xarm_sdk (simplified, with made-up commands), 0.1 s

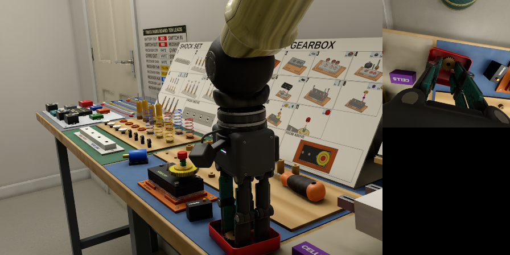R 632 -276 19, 0 0 -100, 46 89 1, 28. Camera 213 -556 291, 73 64 -24, 65 -76 -6
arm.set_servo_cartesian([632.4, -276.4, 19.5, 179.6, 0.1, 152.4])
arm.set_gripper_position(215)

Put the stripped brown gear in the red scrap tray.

arm.set_servo_cartesian([632.1, -276.0, 19.1, 179.6, 0.1, 152.4])
arm.set_gripper_position(292)
